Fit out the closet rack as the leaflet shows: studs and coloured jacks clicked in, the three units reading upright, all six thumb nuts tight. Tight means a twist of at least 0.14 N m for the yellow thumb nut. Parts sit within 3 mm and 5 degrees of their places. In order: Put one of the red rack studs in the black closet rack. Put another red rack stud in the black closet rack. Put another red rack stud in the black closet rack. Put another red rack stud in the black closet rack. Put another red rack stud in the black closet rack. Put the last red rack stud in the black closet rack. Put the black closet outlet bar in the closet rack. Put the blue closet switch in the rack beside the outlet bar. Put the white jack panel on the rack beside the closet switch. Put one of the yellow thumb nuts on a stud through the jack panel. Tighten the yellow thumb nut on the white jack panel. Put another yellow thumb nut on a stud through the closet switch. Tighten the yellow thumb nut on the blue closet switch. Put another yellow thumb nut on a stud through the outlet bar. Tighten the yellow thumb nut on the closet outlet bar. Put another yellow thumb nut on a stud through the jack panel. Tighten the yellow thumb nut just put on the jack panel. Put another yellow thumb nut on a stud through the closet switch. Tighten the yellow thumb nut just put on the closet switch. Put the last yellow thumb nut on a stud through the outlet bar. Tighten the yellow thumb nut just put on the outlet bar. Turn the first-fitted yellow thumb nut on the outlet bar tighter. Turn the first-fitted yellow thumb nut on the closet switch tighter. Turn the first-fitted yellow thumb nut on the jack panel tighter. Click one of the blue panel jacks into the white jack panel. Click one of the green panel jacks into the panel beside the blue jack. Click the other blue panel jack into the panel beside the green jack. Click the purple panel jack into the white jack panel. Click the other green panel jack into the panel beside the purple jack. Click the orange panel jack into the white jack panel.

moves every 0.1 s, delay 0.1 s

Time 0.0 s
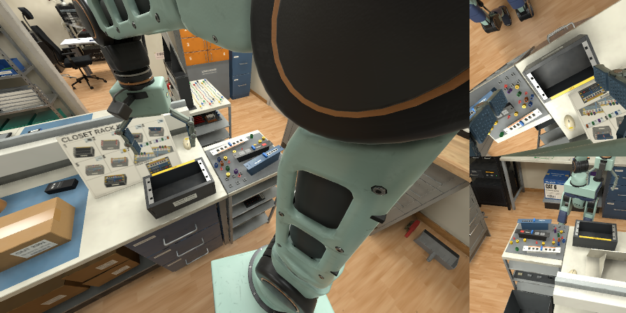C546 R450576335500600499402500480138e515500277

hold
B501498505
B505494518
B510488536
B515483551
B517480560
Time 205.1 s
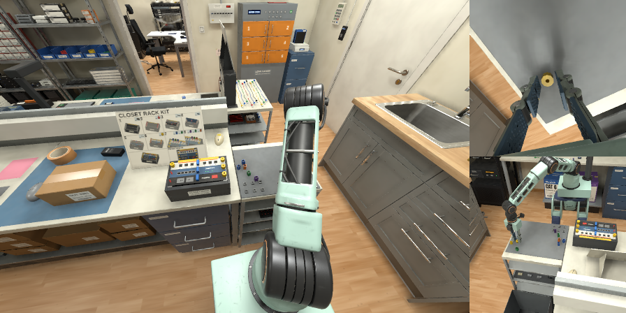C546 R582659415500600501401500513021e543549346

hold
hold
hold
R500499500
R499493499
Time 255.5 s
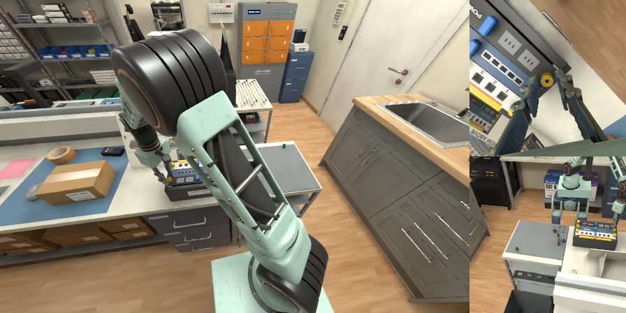C546 R429634351501600500482500402029e484517301

R500500500499445500471
R500500500500462500500
R500500500500486501500
hold
R500500500500500500500
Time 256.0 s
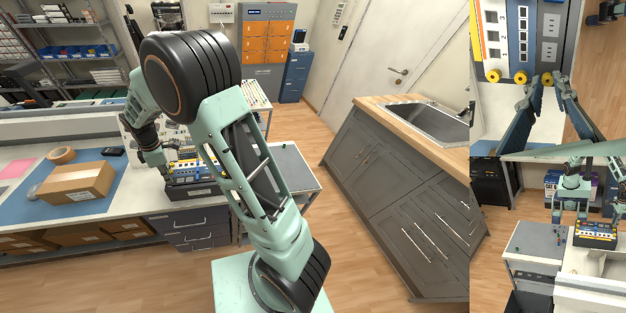C546 R429634351501600499546499411019e487517305

hold
R500500500500502500500
R500500500500520500500
R500500500500542500500e490500490
R500500500500554500500
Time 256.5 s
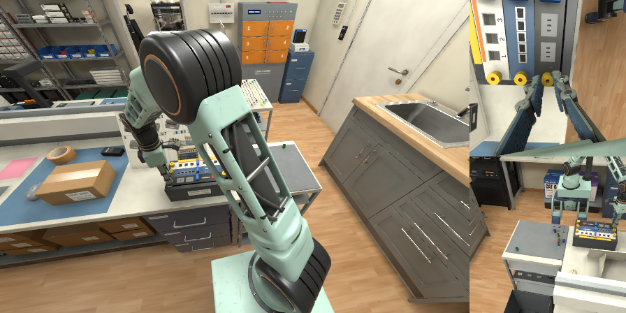C547 R429634351501600499527499404019e485517303

R500500499500556499500
R500500499500556499500
R500500499500556499500
R500500499500557499500
R500500499500556499500
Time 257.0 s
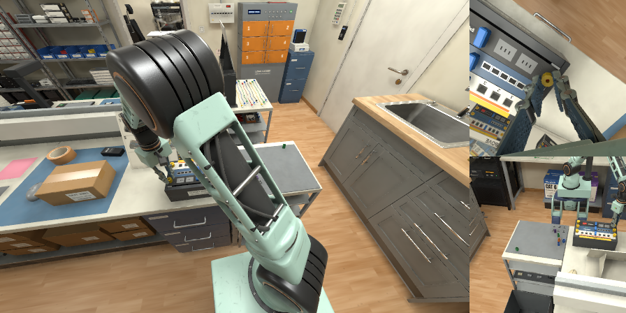C547 R429634351501600499429500429019e479518297

R500500499501557499500
R500500499501556499500e488504486
R499500499500556499500
R499500498500557500500
R499500498500556500500
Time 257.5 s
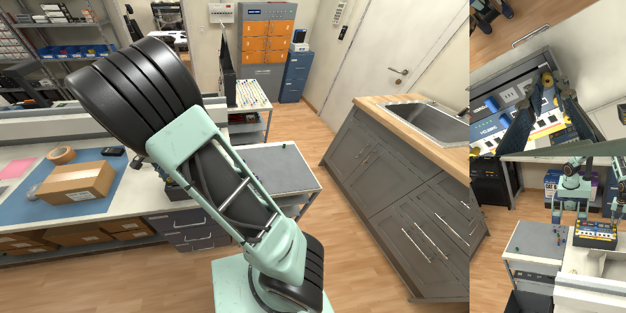C547 R429634351501600499404501529019e474519291

R499500498500556499500
R499500498500557499500e486506486
R499500498500556499500
R499500498500556499500
R499500498500556499500
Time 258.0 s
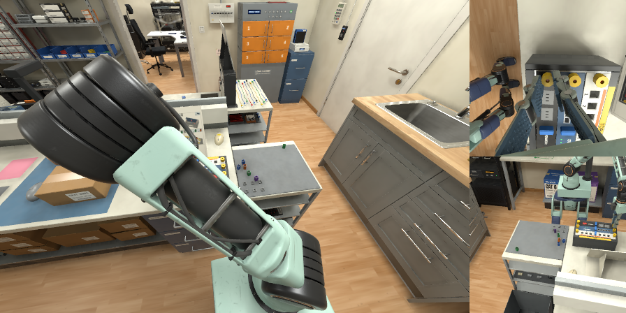C547 R429634351500600499479501598019e467523285

R499500499500556499500
R499500499501556499500
R499500499501556499500e485512484
R499500499501554500500
R499500499500537500500
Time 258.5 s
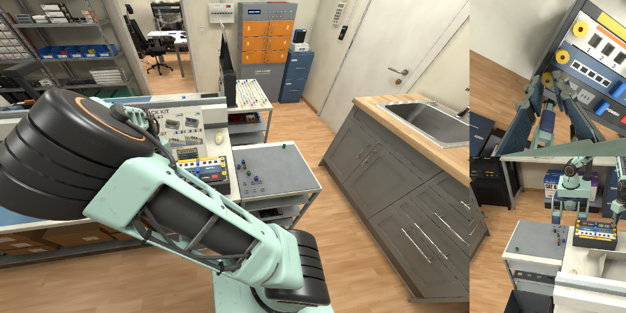C547 R429634351500600499575500567019e461528278

R499500499500516499500
hold
hold
R499500499500499500510
hold
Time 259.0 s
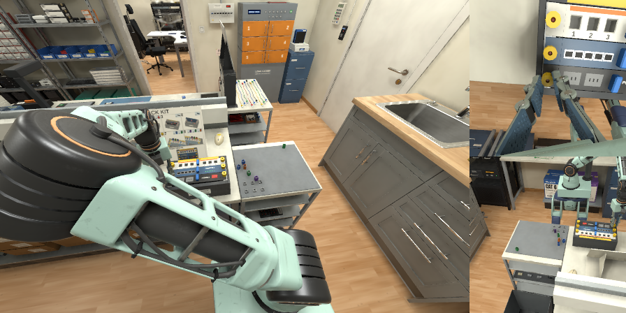C547 R429634351501600499588500547019e459529277

hold
hold
R501500500500498500500
R501500500500481500500
R500500500500458500500
